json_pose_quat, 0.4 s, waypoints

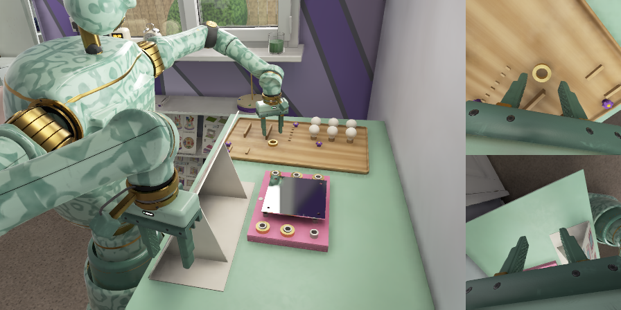R 395 -372 282, 0 0 -100, -98 17 0, 53. L 450 430 65, 1 -2 -100, -91 -41 0, 52. Base. Camera 603 -707 700, -22 81 -54, 97 22 -7
{"right": {"position": [0.395, -0.372, 0.282], "rotation": [0.001, -0.643, 0.766, 0.001], "gripper": 0.053}, "left": {"position": [0.450, 0.430, 0.065], "rotation": [0.005, 0.840, -0.543, 0.009], "gripper": 0.052}, "base": [0.000, 0.000, 0.000]}

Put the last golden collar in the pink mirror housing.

{"right": {"position": [0.395, -0.373, 0.281]}, "left": {"position": [0.452, 0.431, 0.020], "rotation": [0.000, 0.840, -0.543, 0.010]}}
